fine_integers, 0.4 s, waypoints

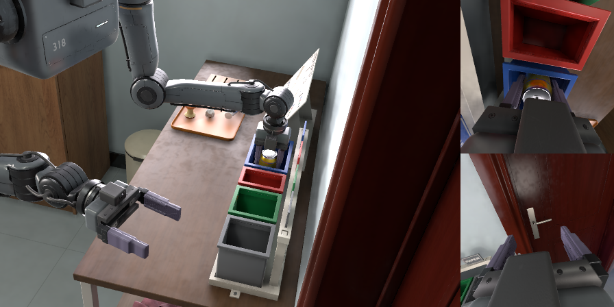R 438 -246 1168, 100 0 -4, 0 -100 0, 94. L 425 364 915, -1 1 -100, -97 -24 1, 52. Base. Camera 775 -765 1797, -31 74 -59, 89 44 9
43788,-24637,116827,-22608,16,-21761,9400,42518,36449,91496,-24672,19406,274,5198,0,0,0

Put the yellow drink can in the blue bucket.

43805,-24625,116831,-22603,16,-21765,9400,42471,36518,85570,-24658,19352,199,4616,-14,-27,0
